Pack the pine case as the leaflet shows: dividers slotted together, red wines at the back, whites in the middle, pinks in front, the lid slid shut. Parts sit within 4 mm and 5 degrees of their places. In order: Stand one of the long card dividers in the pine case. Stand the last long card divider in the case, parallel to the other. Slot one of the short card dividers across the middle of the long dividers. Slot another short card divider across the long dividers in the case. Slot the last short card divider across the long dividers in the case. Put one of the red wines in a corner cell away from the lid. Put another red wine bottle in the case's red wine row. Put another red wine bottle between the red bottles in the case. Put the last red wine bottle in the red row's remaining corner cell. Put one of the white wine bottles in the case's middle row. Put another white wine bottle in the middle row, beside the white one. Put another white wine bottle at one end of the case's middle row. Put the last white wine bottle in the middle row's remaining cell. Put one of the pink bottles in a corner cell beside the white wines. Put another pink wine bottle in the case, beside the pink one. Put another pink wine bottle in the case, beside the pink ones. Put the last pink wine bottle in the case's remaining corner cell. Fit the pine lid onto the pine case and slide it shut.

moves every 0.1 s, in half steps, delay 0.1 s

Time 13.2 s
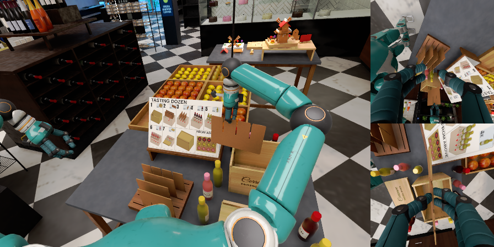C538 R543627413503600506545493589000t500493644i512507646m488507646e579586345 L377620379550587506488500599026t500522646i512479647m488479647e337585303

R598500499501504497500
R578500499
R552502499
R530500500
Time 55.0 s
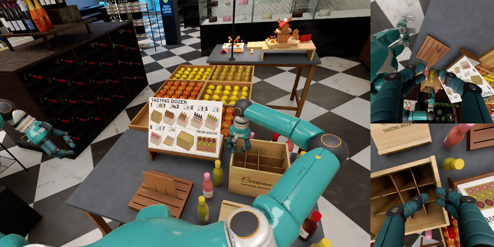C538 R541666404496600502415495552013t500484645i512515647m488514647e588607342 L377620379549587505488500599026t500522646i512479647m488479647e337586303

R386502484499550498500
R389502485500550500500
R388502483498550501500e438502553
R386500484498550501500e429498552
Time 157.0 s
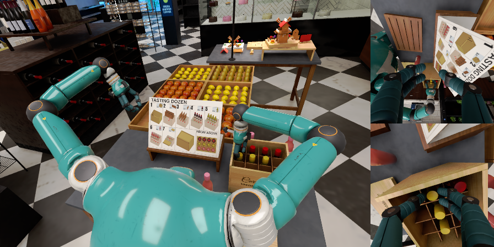C538 R548673408503600500554498584023t500479645i512518647m488521647e593608351 L431620445547587484531500595026t500522646i512479647m488479647e362585393

R551446497500494500500t500499500
R587474495498490501500i500502500e526484454
R614496492498490501500e531494445
R622502491499488503500t500499501i500501500e529502446
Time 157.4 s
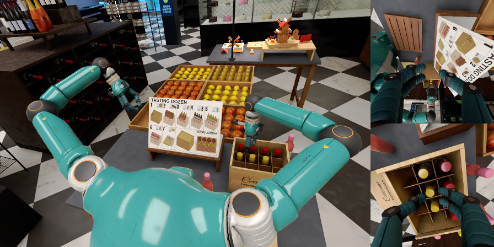C538 R566664407503600500548499587025t500478645i512520647m488521647e599602341 L431620445547587484531500595026t500522646i512479647m488479647e362585393

R622502491499488503500e522504451
R621502491501488502500e517504460
R621502491500488500500e513504468
R622504491500488500500
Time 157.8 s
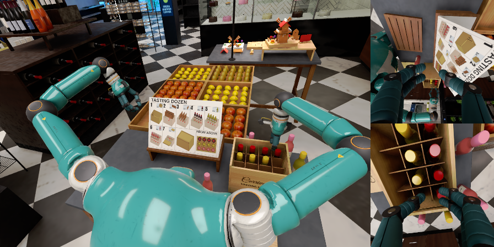C538 R590664406501600500541499591026t500478646i512521647m488521647e602603333 L430620445547587484531500595026t500522646i512479647m488479647e362585393

R621502491500488500500
R619506492498488501500
R598516495500488500500
R566532496500492500500
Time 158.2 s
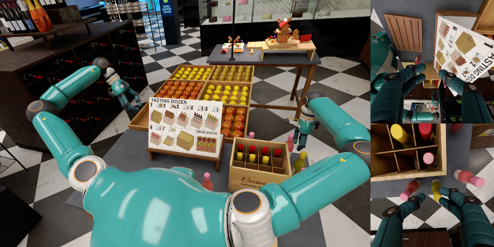C538 R616665404500600499533501594026t500478646i512521647m488521647e603605331 L431620445547587484531500595026t500522646i512479647m488479647e362585393

R534532498
R513516499
hold
hold
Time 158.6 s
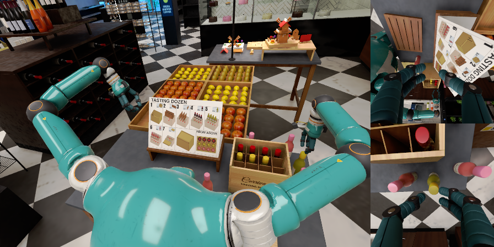C538 R623670404500600499531501595026t500478646i512521647m488521647e603609332 L431620445547587484531500595026t500522646i512479647m488479647e362585393

hold
R501522502t500496500i500505500m500505500
R502542504
R502552504e500516504
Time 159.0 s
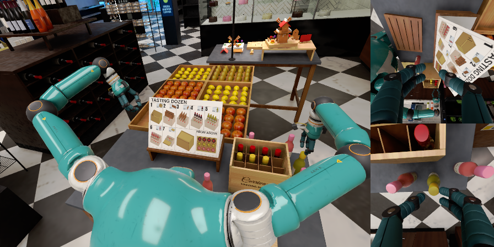C538 R623673404500600499531501595029t500476646i512523647m488523647e603609332 L430620445547587484531500595026t500522646i512479647m488479647e362585393

R501546502e500512504
R498528501
hold
hold
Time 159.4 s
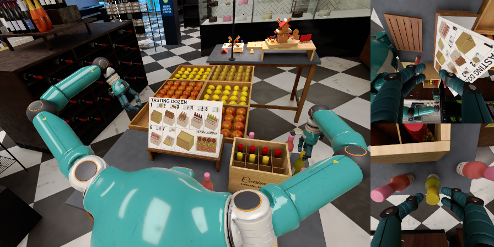C538 R623681405500600499531501595035t500474646i512526647m488526647e603613334 L431620445547587484531500595026t500522646i512479647m488479647e362585393

hold
Rt500505500i500495500m500496500
Rt500506500m500495500
Rt500506500i500495500m500495500
Rt500506500i500495500m500495500
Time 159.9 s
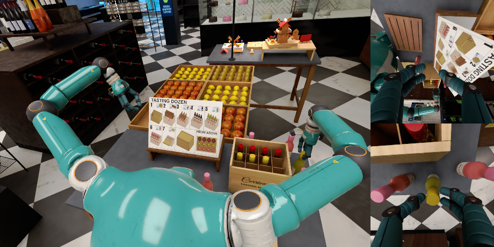C538 R623681405500600499531501595027t500478646i512522647m488522647e603613333 L430620445547587484531500595026t500522646i512479647m488479647e362585393

Rt500506500i500495500m500495500
Rt500501500i500495500m500495500
Ri500498500m500500499
Rt500512495i500493497m500492497
Rt500523489i500486494m500486494
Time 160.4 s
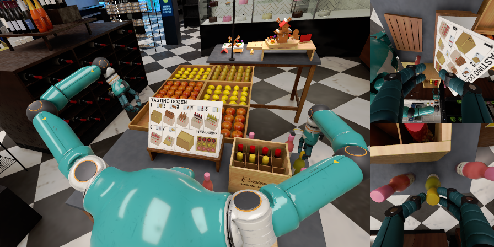C538 R623681405500600499531501595020t500481646i512517647m488519646e603613333 L430620445547587484531500595026t500522646i512479647m488479647e362585393

Rt500530485i500480491m500479492
R500496500t500527486i500480491
R500484500m500479492
R500470500
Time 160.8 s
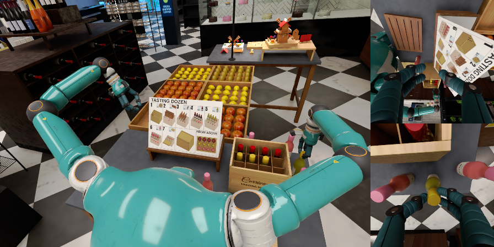C538 R623681404500600499531501595016t500484645i512517646m488519646e603613333 L431620445547587484531500595026t500522646i512479647m488479647e362585393

R501454502i500479491
R501444502
R500460500
hold
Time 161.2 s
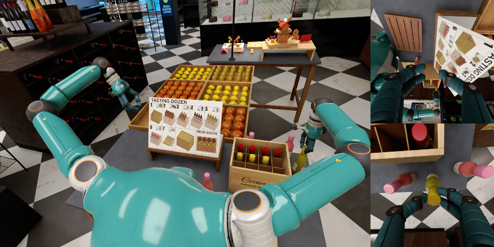C538 R623671405500600500531500595016t500484645i512517646m488519646e603609333 L431620445547587484531500595026t500522646i512479647m488479647e361585393

hold
hold
R496468500
R493434499
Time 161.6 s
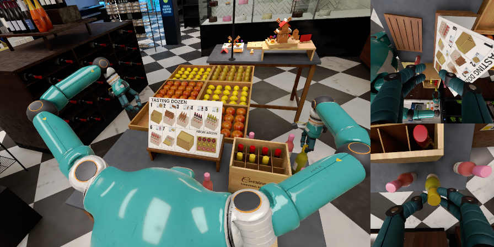C538 R623669405500600499531501595016t500484645i512517646m488519646e603608333 L431620445547587484531500595026t500522646i512479647m488479647e362585393

R490402498
R488388497
R486378497e486450502
R481380495500500500500e485448505
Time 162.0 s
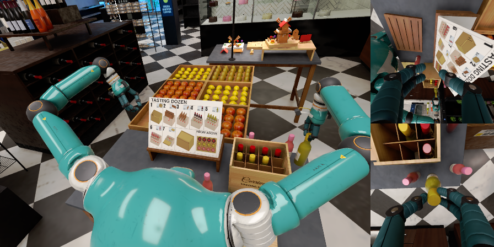C538 R620646404500600500531500595016t500484645i512517646m488519646e601599333 L431620445547587484531500595026t500522646i512479647m488479647e362585393

R461386491e486450497
R439402485500500500500
R419426478
R407454472502500499500
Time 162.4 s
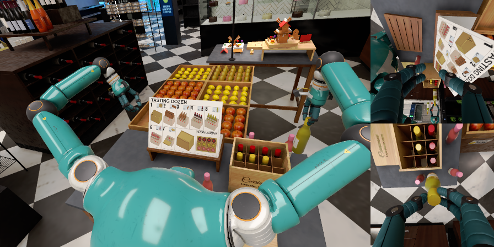C538 R608625401501600501531499595016t500484645i512517646m488519646e600590330 L431620445547587484531500595026t500522646i512479647m488479647e362585393

R415478476
R431490482
R453498488
R473500492
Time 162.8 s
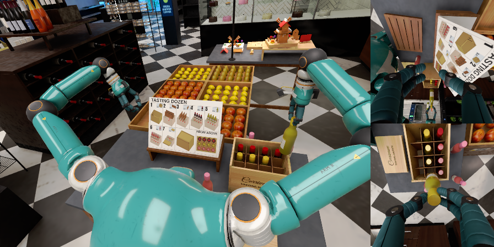C538 R593622396501600501531498595016t500484645i512517646m488519646e601589325 L431620445547587484531500595026t500522646i512479647m488479647e362585393

R486500497t500525488m500478491
R493498499
R497500499
R500504500
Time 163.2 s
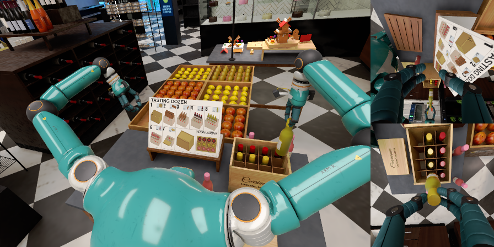C538 R591622395501600501531499595016t500484645i512517646m488518646e601589325 L431620445547587484531500595026t500522646i512479647m488479647e362585393

R500508500
R500506500
R500504500
R500502500
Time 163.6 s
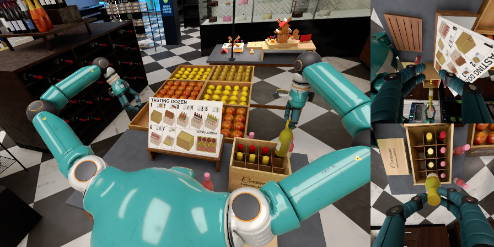C538 R591624395501600501531499595016t500484645i512517646m488518646e601589325 L431620445547587484531500595026t500522646i512479647m488479647e362585393

hold
hold
R498528496502498499500
R497562493
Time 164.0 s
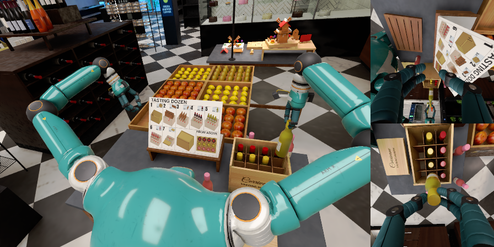C538 R591625396501600502531498595016t500484645i512517646m488518646e601589325 L431620445547587484531500595026t500522646i512479647m488479647e362585393

R498588494
R499600498e511524484
R500606500e509524490
R500604500e508528494
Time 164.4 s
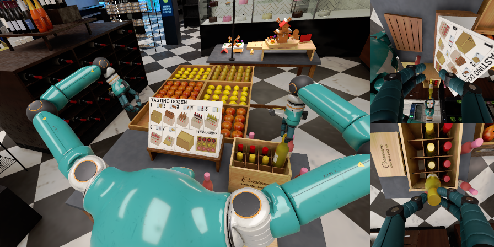C538 R591645395501600502530498595016t500484645i512517646m488518646e604595321 L431620445547587484531500595026t500522646i512479647m488479647e362585393

R500604500e508532499
R499602498e507530501
R500586500
R500568500
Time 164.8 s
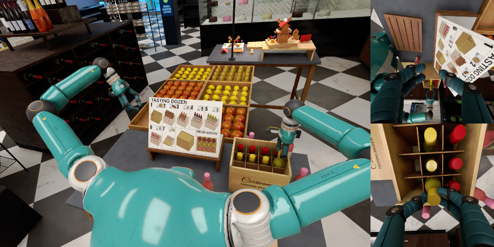C538 R591670395501600501530498595016t500484645i512517646m488518646e606603321 L431620445547587484531500595026t500522646i512479647m488479647e362585393

R500548500
R499534498
R499516498
hold
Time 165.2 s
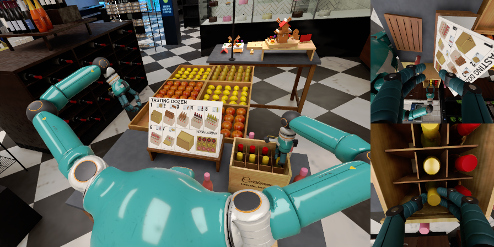C538 R590679395501600502530498595016t500484645i512517646m488518646e606606322 L431620445547587484531500595026t500522646i512479647m488479647e362585393

hold
hold
hold
R500500500
R501502502
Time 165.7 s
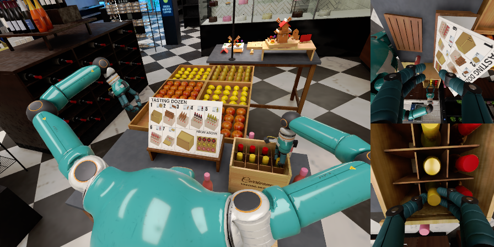C538 R590679395501600502530498595016t500484645i512517646m488518646e606606322 L431620445547587484531500595026t500522646i512479647m488479647e362585393

hold
hold
hold
R499500498t500513495i500489496m500488496
Rt500500501i500499500m500499500
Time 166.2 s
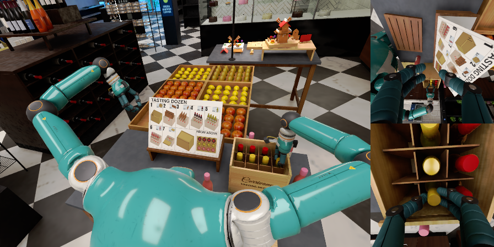C538 R591679395501600502530498595016t500484645i512517646m488518646e606606322 L431620445547587484531500595026t500522646i512479647m488479647e362585393

Rt500499500i500501500m500501500
Rt500498500i500503500m500503500
Rt500498499
hold
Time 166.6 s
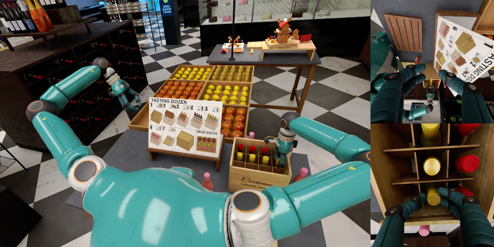C538 R590679395501600502530498595022t500481646i512519647m488521647e606606322 L430620445547587484531500595026t500522646i512479647m488479647e362585393

Ri500501500m500501500
Rm500499500
R500486500
R500460500
R502438504500496500500
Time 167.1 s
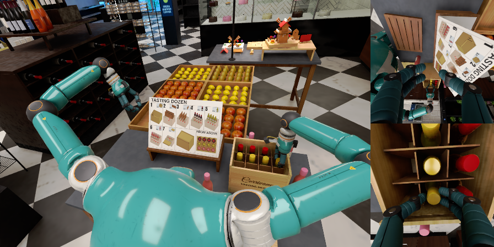C538 R591678395501600502530498595024t500480645i512521647m488521647e606606322 L431620445547587484531500595026t500522646i512479647m488479647e362585393

R504430505497490499500t500499500
R511444515496476500500t500498500
R518472527493458503500
R524494535490444502500
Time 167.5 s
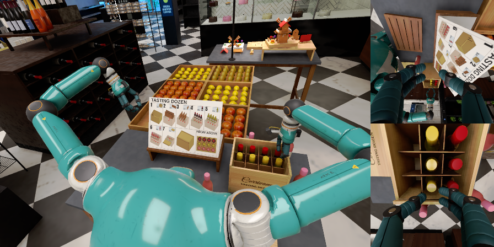C538 R592665396501600501521499598024t500479645i512521647m488521647e605602322 L430620445547587484531500595026t500522646i512479647m488479647e362585393

R528502540489436500500e485506552
R528502540490434498500
R527502538490434498500
R527500538492434497500
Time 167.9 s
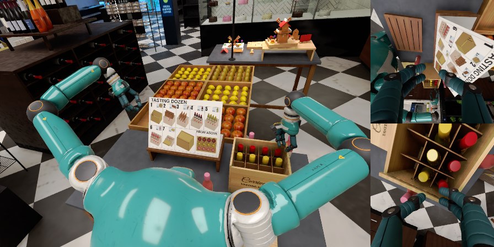C538 R598664405503600492469508595025t500478645i512521647m488521647e601604336 L431620445547587484531500595026t500522646i512479647m488479647e362585393

R528502540491434495500
R528504540492432492500
R527504538492432492500
R527502538494434492500e478498534
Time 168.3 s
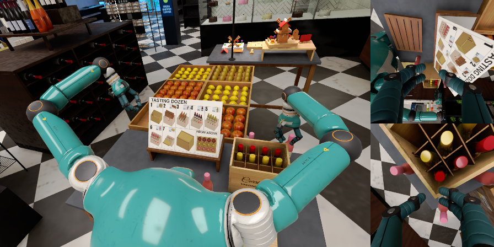C538 R604665413510599489432514572025t500478645i512521647m488521647e597606344 L431620445547587484531500595026t500522646i512479647m488479647e362585393

R527502538496434491500
R527500538496434491500
R529506537496434491500
R529504537500432489500
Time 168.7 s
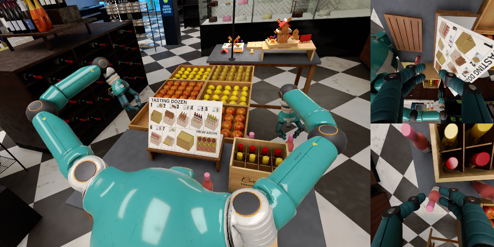C538 R611665423522597494406523524025t500478645i512521647m488521647e592607352 L430620445547587484531500595026t500522646i512479647m488479647e362585393

R528502536500432489500
R527502536502434488500
R527506536502438490500
R523516527503448492500
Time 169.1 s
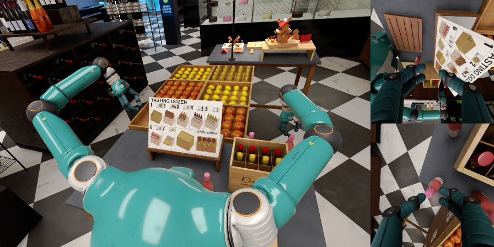C538 R617666430529595506406530482025t500478645i512521647m488521647e592608353 L431620445547587484531500595026t500522646i512479647m488479647e362585393

R514532518502466495500e507510495
R508532509501482497500e504508498
Re502506499
R500502500
